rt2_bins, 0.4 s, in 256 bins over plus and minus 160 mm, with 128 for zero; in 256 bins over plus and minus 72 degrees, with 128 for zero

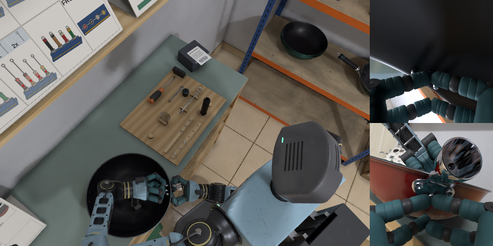R 291 189 50, 56 80 22, 75 -60 29, 0, tips 19 -7 109, 19 8 109, -19 1 108, -19 -8 121. L 292 179 84, -46 -87 -17, 76 -28 -59, 0, tips 19 7 109, 19 -7 109, -19 -5 108, -19 6 108. Base. Camera 105 348 1090, 32 -34 -88, -60 -80 9

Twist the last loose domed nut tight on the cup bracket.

0 128 128 128 128 128 128 255 128 128 128 128 128 128 128 128 128 128 128 128 117 134 128 86 57 124 255 128 126 127 128 130 126 128 130 126 128 126 126 128 128 128
